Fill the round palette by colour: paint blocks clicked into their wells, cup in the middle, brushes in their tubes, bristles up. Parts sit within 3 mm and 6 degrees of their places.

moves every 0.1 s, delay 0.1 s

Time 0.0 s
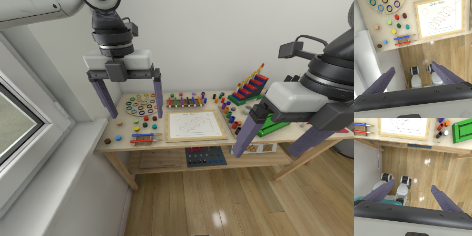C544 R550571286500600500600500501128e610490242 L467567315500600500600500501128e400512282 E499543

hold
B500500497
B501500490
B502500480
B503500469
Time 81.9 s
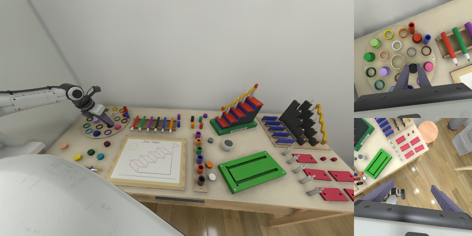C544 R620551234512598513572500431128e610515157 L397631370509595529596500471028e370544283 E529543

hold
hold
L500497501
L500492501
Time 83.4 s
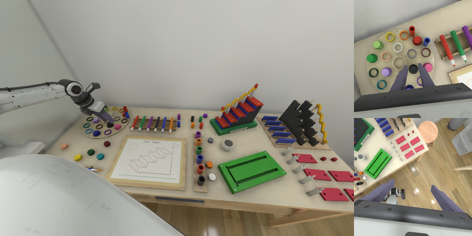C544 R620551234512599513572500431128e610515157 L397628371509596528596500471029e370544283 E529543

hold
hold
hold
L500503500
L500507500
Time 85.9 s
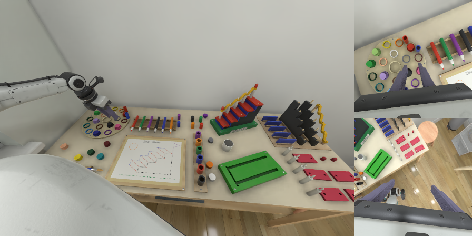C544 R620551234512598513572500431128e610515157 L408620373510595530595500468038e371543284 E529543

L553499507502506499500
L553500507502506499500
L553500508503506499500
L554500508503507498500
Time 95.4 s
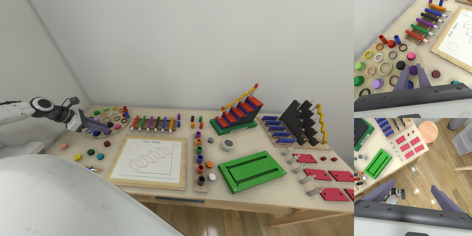C544 R620551234512599513572500431128e610515157 L400629357544583534561500421026e365544265 E529543

L502518500
L501519499
L501517499498500501500
L500509499
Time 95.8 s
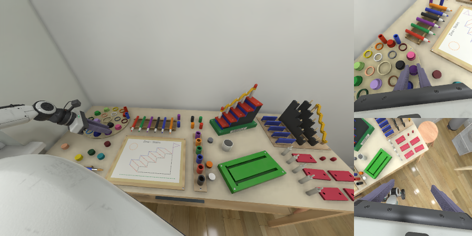C544 R620551234512598513572501431128e609516158 L400631358545582536561501421026e364545266 E529543

L499500499
L499498499
hold
L499498500
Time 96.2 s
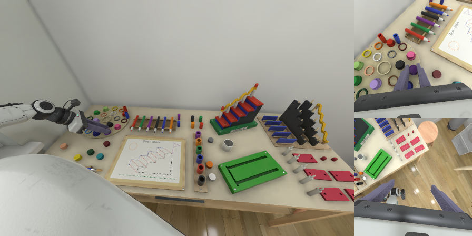C544 R620550234512599512572500431128e610515157 L400631356544583535561500421026e365544264 E529543

R500500500
hold
L498499499
R500500499 L499501500
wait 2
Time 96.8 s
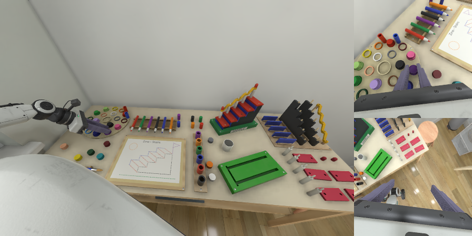C544 R620551234512599513572500431128e610515157 L400631357544583535561500421026e365544265 E529543

hold
L499501500500500500512
hold
hold
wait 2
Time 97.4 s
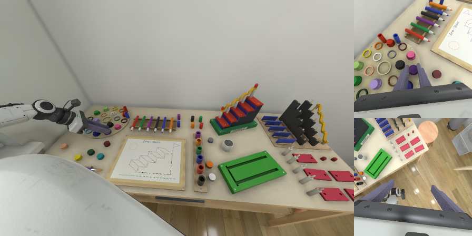C544 R620551234512599513572500431128e610515157 L400631357544583535561500421037e365544265 E529543

hold
L500495500
L500488500
L506480497
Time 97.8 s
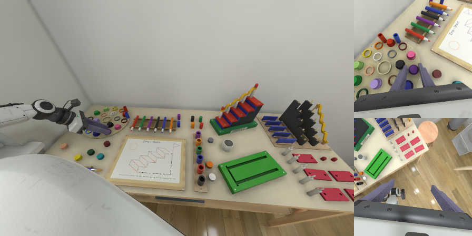C544 R620551234512599513572500431128e610515157 L400630357544583535561500421038e365544265 E529543

L516474493499501501500e498497489
L527476487498503501500
L540485482499504501500
L547494478499505502500
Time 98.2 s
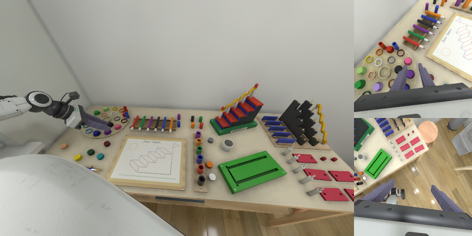C544 R620551234512598513572500431128e610515157 L407620354544583533560500420038e364542261 E529543

L550498477498505502500
L550500477498505502500
L550501477498506502500
L550500477498506502500e503503518
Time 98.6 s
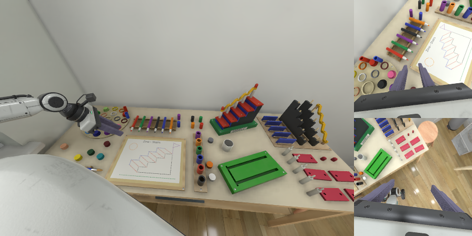C544 R620551234512599512572500431128e610515157 L428619344543586528554501416038e365538262 E529543

L549500477498506502500
L549500477498506503500
L549501477498507503500
L549500478498507503500
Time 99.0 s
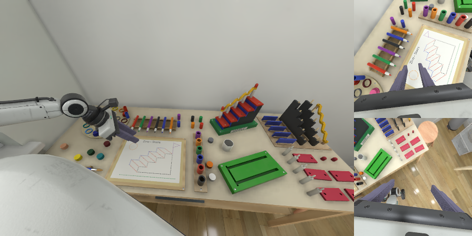C544 R620550234512598513572500431128e610515157 L450619333541588522546500411038e367539272 E529543

L549500478498506503500
L549501477498506503500
L549501477498507503500
L549500478498507503500e540512551
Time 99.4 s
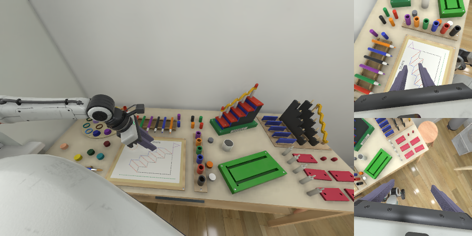C544 R620550234512598513572500431128e610515157 L472619323539591515536500407038e375544292 E529543

L549500478499506503500e548508550
L549500478499506503500e555508546
L549500477499506503500
L549500477499506503500
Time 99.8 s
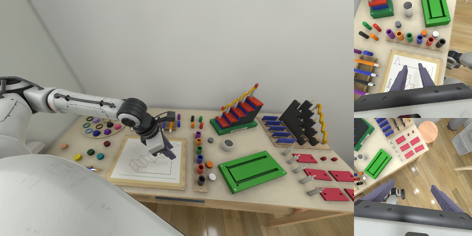C544 R620550234512598513572500431128e610515157 L494619313535593510527500404038e396549314 E529543

L549500477499506502500
L549500477499505502500
L549500477499505502500
L545500479500504502500e560501507
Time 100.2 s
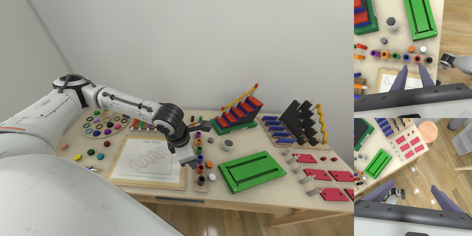C544 R620551234512598512572500431128e610515157 L516619303531595506519500402038e425553326 E529543

L538501482500503501500e549499502
L527503487500502500500
L515505493
L507504497
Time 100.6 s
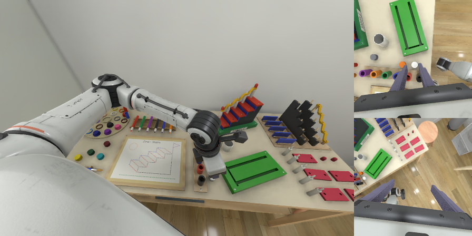C544 R620551234512598512572500431128e610515157 L532620296529596504515500401038e447553328 E529543

hold
hold
hold
L500501500
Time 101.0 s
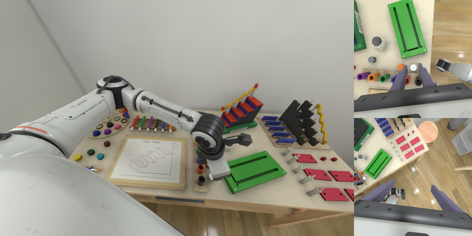C544 R620551234512599513572500431128e610515157 L534621295529596504514500401038e449554328 E529543

hold
L500500500
hold
hold
L500508500500501500500
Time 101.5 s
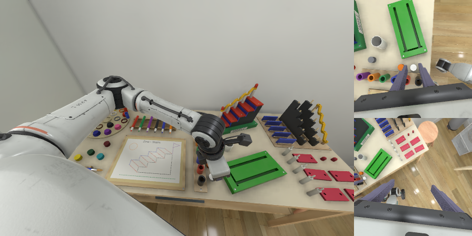C544 R620551234512598513572500431128e610515157 L534621295529595504514500401038e449554328 E529543

L500518501
L500523501
L500523500
L501518500
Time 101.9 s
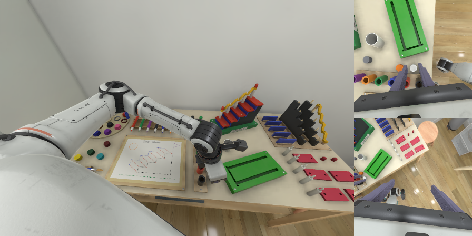C544 R620551234512599513572500431128e610515157 L534629295529596504513500401038e448558327 E529543

L500512500
L500506500
L500502500
hold
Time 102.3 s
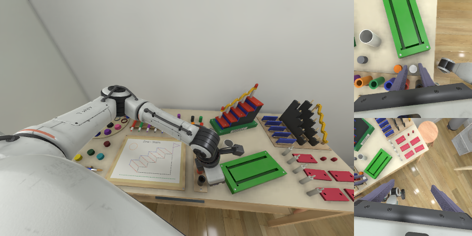C544 R620551234512599513572500431128e610515157 L535634295529595504513500401038e448561326 E529543

hold
hold
L500500500500500501462
hold
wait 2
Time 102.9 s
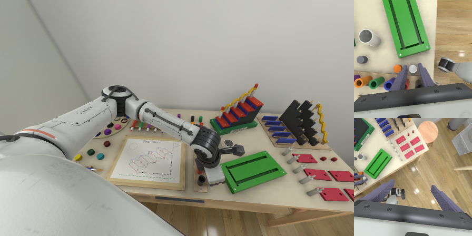C544 R620551234512599513572500431128e610515157 L535634295529596504513500401038e449561326 E529543

hold
hold
L500495500
L500488500
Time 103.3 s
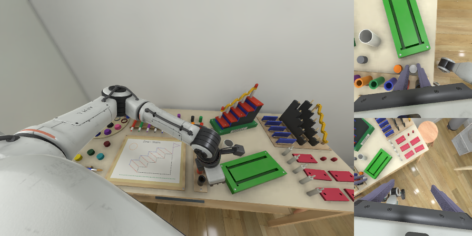C544 R620551234512599513572500431128e610515157 L535634295529596504513500401026e449561326 E529543

L498477502500499500500
L494466504500498500500
L486463510500496500500e484477505
L474467518500495500500e469477504
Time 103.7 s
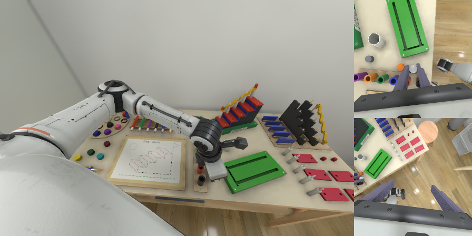C544 R620551234512599513572500431128e610515157 L533624296529596505515500401026e447556328 E529543

L464475525500495500500
L458486529499494500500
L456495531499493501500
L456499532500492501500
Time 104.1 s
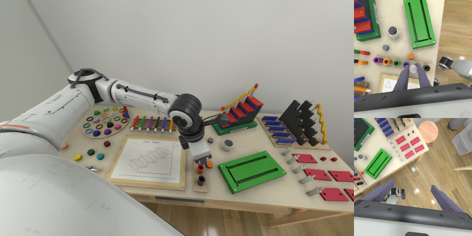C544 R620551234512599513572500431128e610515157 L519613306529595507523500403026e429549328 E529543

L456500532501492501500
L456500532500492500500
L456501532500491500500
L455501531500490501500
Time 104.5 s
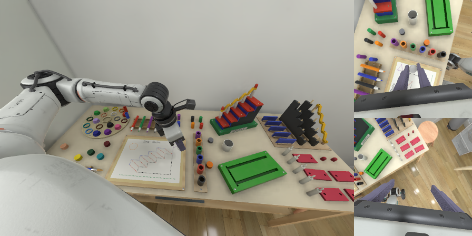C544 R620551234512599513572500431128e610515157 L499612320528596510535499406026e405548320 E529543

L455500532500490501500
L456500532501491500500
L456500532501491500500
L455500532500490501500
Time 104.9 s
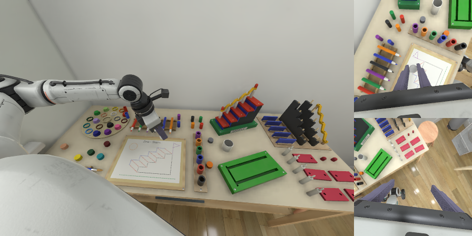C544 R620551234512599513572500431128e610515157 L479612334526596514548500412026e388546308 E529543

L455500532500490501500
L455500532500490500500
L455500532500490500500
L456500532501490501500
